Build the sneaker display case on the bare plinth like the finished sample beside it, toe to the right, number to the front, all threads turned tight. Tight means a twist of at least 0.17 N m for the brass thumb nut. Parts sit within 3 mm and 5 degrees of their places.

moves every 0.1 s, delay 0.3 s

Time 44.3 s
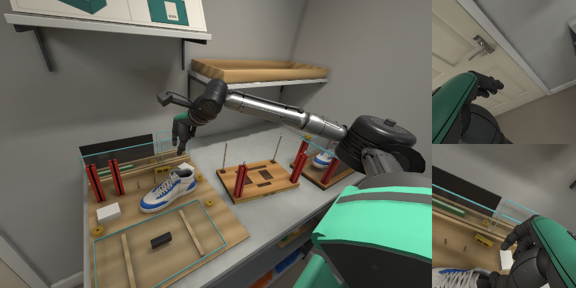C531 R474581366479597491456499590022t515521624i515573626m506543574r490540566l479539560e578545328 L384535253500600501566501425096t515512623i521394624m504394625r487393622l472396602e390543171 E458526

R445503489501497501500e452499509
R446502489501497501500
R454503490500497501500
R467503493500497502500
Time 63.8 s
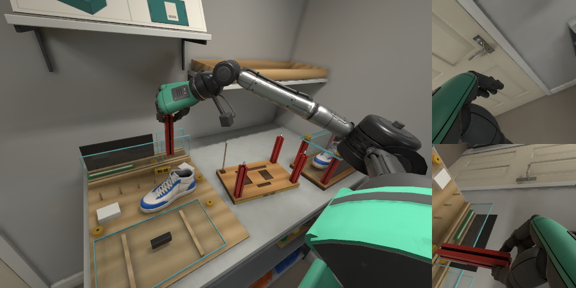C531 R473560371469575559410497456007t515530624i516560625m506545563r490543556l478541551e582545326 L384535253500600501566501425096t515512623i521394624m504394625r487393622l472396602e390543171 E458526

R554489522500502500500
R553491522
R552494522
R544497519499501499500e511501490
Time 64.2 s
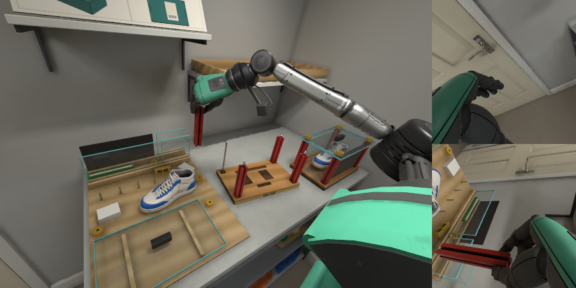C531 R495555380470574560409497458007t515530624i516560625m506545563r490543556l478541551e593542317 L384535253500600501566501425096t515512623i521394624m504394625r487393622l472396602e390543171 E458526

R532501513
R517503507500501500500
R507502503
hold
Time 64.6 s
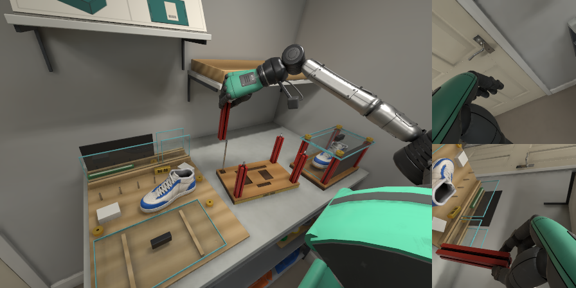C531 R514553388471575560408497460007t515530624i516560625m506545563r490543556l478541551e599541311 L384535253500600501566501425096t515512623i521394624m504394625r487393622l472396602e390543171 E458526

hold
hold
R500500499500500499500
R500501499
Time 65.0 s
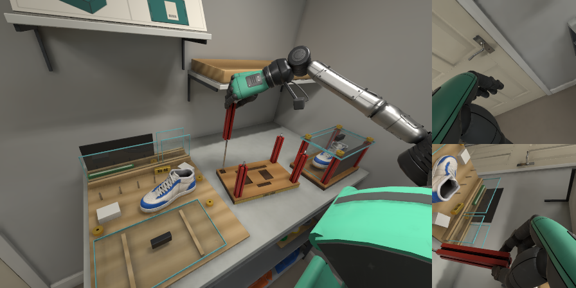C531 R517554390472575560408497461007t515530624i516560625m506545563r490543556l478541551e600541310 L384535253500600501567501425096t515512623i521394624m504394625r487393622l472396602e390543172 E458526

R500502498500501499500
R500504499500501499500
R500504499
R500505500
R500505500
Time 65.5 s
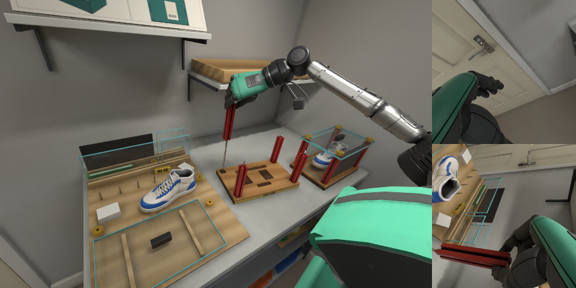C531 R517554389473575560408498461007t515530624i516560625m506545563r490543556l478541551e600541310 L384535253500600501566501425096t515512623i521394624m504394625r487393622l472396602e390543171 E458526

R500506500
R500506499
R500506499
R500506500
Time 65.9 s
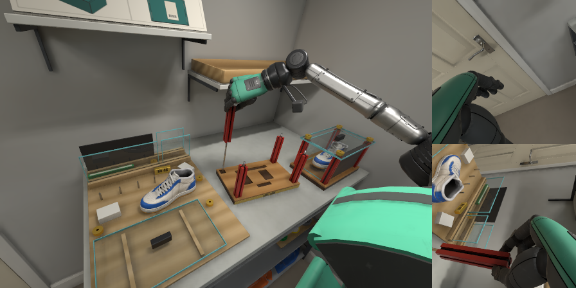C531 R517556389474575560408499461007t515530624i516560625m506545563r490543556l478541551e601541309 L384535253500600501566501425096t515512623i521394624m504394625r487393622l472396602e390543172 E458526

R500506500
Rt506535484
hold
hold
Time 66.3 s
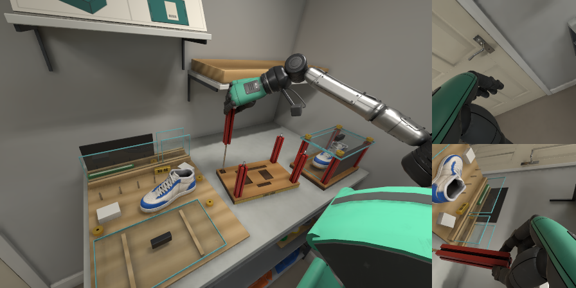C531 R517559389473575560408499461007t515531624i516560625m506545563r490543556l478541551e601541309 L384535253500600501566501425096t515512623i521394624m504394625r487393622l472396602e390543172 E458526

R500505500
R500514500
R501528500
R501539500
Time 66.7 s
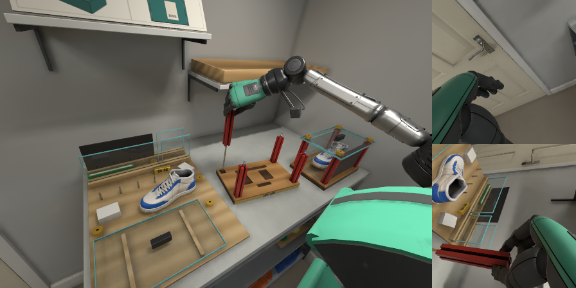C531 R517560389474575560408499461007t515531624i516560625m506545563r490543556l478541551e601541309 L384535253500600501567501425096t515512623i521394624m504394625r487393622l472396602e390543171 E458526

R500548499
R500550499
R500545499
R500537499
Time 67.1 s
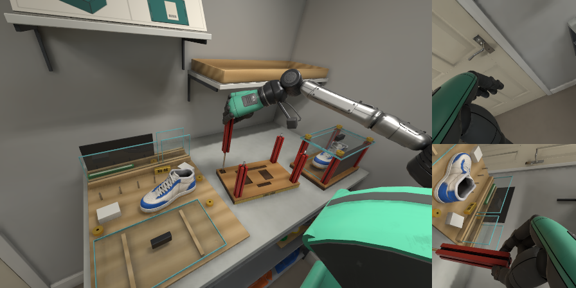C531 R517570389474575560408499461007t515531624i516560625m506545563r490543556l478541551e602541307 L384535253500600501566501425096t515512623i521394624m504394625r487393622l472396602e390543172 E458526

R500526499
R500517499
R500510499
R500508499
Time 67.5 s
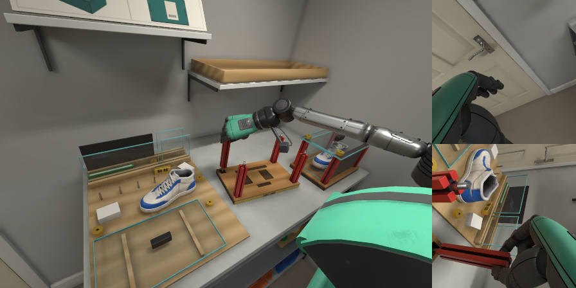C531 R517588389473575561408498461007t515531624i516560625m506545563r490543556l478541551e603541307 L384535253500600501566501425096t515512623i521394624m504394625r487393622l472396602e390543171 E458526

hold
hold
R500500500
hold
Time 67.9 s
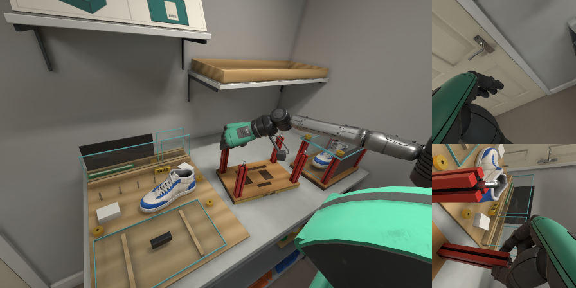C531 R517593389473575561408498461007t515530624i516560625m506545563r490543556l478541551e602542307 L384535253500600501566501425096t515512623i521394624m504394625r487393622l472396602e390543171 E458526

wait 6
Rt505534485i506468484
Rt503517494i503484494
Rt500499500i499500500
R500501499i500501500
Rt500499500i500501500
Rt500499500i500502500
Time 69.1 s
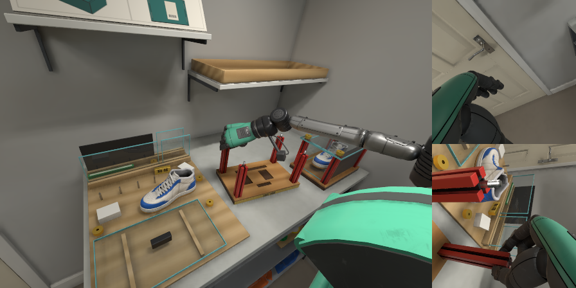C531 R517593389473575560408498461008t515530624i516560625m506545563r490543556l478541551e602542307 L384535253500600501566501425096t515512623i521394624m504394625r487393622l472396602e390543172 E458526

Rt501498500i500503500
Rt500492500i499510500m500500502r500500503l501498502
Rt500488500i499514500m500499507r500499504l500498505
Rt500485500i500517500m500499505r500498507l501498505
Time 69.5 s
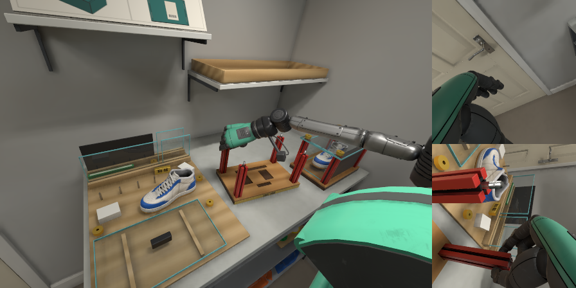C531 R517594389473575560408498461012t515528624i516562626m506545562r490543556l478541551e602542307 L384535253500600501566501425096t515512623i521394624m504394625r487393622l472396602e390543172 E458526

Rt500484500i500517500m500500506l500499503
Rt500486500i500514500m500500506r500500503l500500502
Rt500491500r500500502l500500502
Rm500499504r500500502
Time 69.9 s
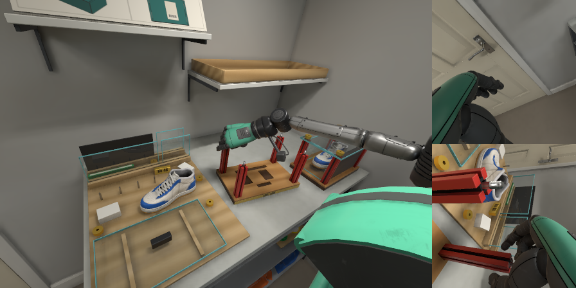C531 R517594389473575560408498461029t515517624i515576626m506544568r490542560l478539555e602542307 L384535253500600501566501425096t515512623i521394624m504394625r487393622l472396602e390543172 E458526

Rl501500502
R500499500
Rr500499501
Rl500500501
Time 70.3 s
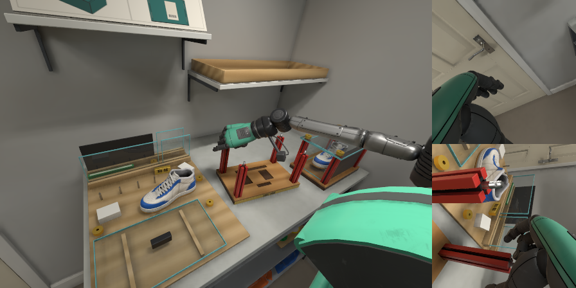C531 R517594389473575560408498461049t515503625i515590626m506544574r490541564l478539558e602542307 L384535253500600501566501425096t515512623i521394624m504394625r487393622l472396602e390543172 E458526

R500499500r500499501
R500494500
R500488500
R497481502
R493478506499500500500
R481478511498500499500
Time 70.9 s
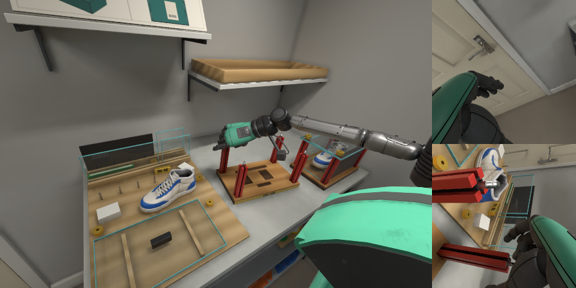C531 R517592389473575560408498461049t515503624i515590626m506543574r490540566l479539560e602542307 L384535253500600501566501425096t515512623i521394624m504394625r487393622l472396602e390543172 E458526

R468481516496501498500
R456489512495501498500
R450499503494501498500
R449509491495500498500
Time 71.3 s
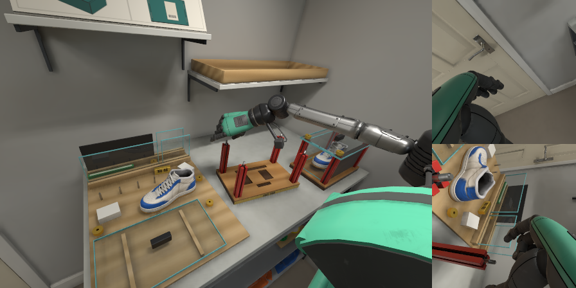C531 R512584392474576559408498461049t515503624i515590626m506543574r490540566l479539560e600542310 L384535253500600501567501425096t515512623i521394624m504394625r487393622l472396602e390543172 E458526

R451516484496500498500
R454522482497500499500
R456527483497500499500
R456530487496500499500e473507515
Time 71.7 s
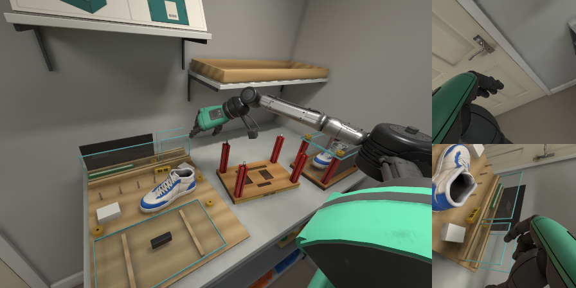C531 R493585392477582553407498462049t515503624i515590626m506543574r490540566l479539560e588546321 L384535253500600501567501425096t515512623i521394624m504394625r487393622l472396602e390543171 E458526

R456532491496500499500e469509515
R456530496496501499500
R459530498496501498500
R467525501496500498500
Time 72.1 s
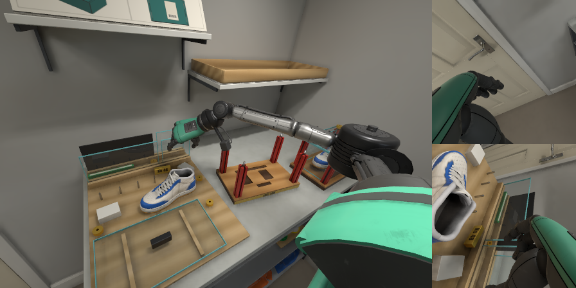C531 R475596386479585549407498462049t515503624i515590626m506543574r490540566l479539560e578549327 L384535253500600501567501425096t515512623i521394624m504394625r487393622l472396602e390543172 E458526

R478518502496500499500
R488510502
R496504501499500500500
hold
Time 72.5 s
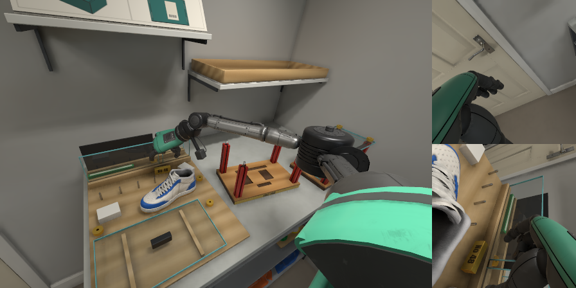C531 R460607385481588544407499463049t515503624i515590626m506543574r490540566l479539560e564554333 L384535253500600501566501425096t515512623i521394624m504394625r487393622l472396602e390543172 E458526

hold
hold
hold
hold
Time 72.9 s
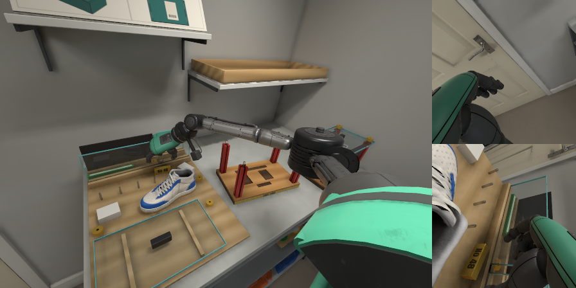C531 R458609386481589542407498463049t515503624i515590626m506543574r490540566l479539560e559556334 L384535253500600501566501425096t515512623i521394624m504394625r487393622l472396602e390543172 E458526

R501500501
hold
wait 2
R500506500
R500513500500499500500
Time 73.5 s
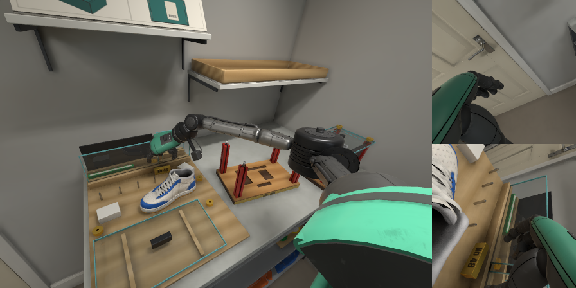C531 R459609386481589542407498463049t515503624i515590626m506543574r490540566l479539560e560556334 L384535253500600501567501425096t515512623i521394624m504394625r487393622l472396602e390543172 E458526

R501521500500498500500
R501524500
R500522499499499500500
R499515499
R500506500
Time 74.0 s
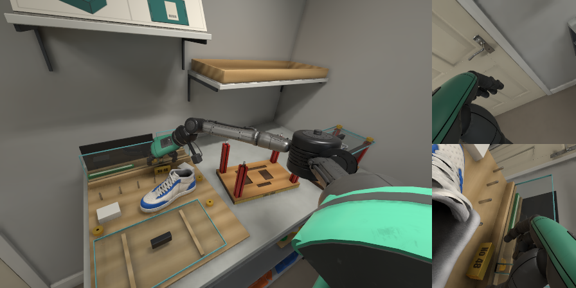C531 R459614386481589542408498462049t515503624i515590626m506543574r490540566l479539560e559558333 L384535253500600501566501425096t515512623i521394624m504394625r487393622l472396602e390543172 E458526

hold
hold
R500500500
hold
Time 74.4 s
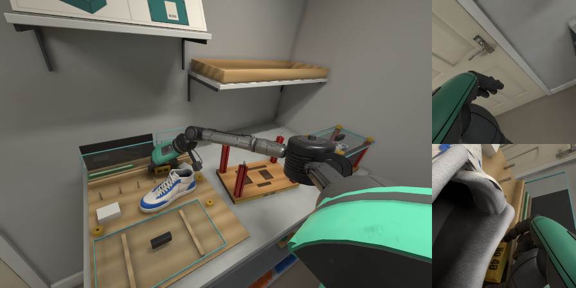C531 R459621386480589541408498461049t515503624i515590626m506543574r490540566l479539560e558561333 L384535253500600501567501425096t515512623i521394624m504394625r487393622l472396602e390543171 E458526

R500500500t500504500i500498500
hold
Rt500504500i500497500
Rt500504500i500497500
Rt500504500
Rt500504500i500497500
Rt500503500
